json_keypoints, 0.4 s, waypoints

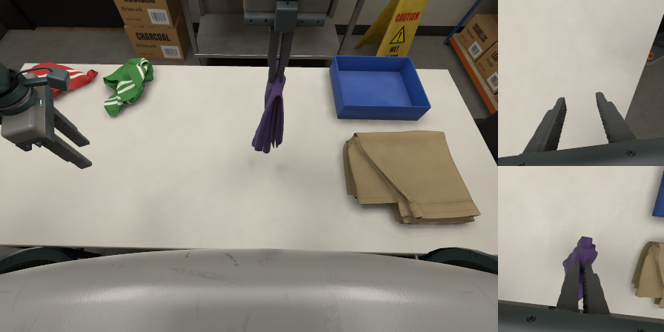R 516 -55 1100, 0 0 -100, -3 -100 0, 7. L 386 378 999, 0 0 -100, -93 -37 0, 50. Base. Head 0 63. Camera 119 2 1456, 45 0 -89, 0 -100 0
{"right": {"points": [516.6, -55.2, 1220.5, 516.4, -42.0, 1100.5, 515.7, -68.8, 1100.5]}, "left": {"points": [385.2, 377.6, 1118.6, 353.2, 364.7, 998.5, 418.2, 390.6, 998.7]}, "base": [0.0, 0.0, 0.000], "head": [0.001, 1.097]}

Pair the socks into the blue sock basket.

{"right": {"points": [516.3, -55.9, 1220.7, 516.2, -42.5, 1100.7, 515.4, -69.5, 1100.7]}, "left": {"points": [384.9, 377.1, 1118.9, 353.0, 364.1, 998.8, 418.0, 390.0, 999.0]}, "base": [4.2, -113.4, 0.006]}
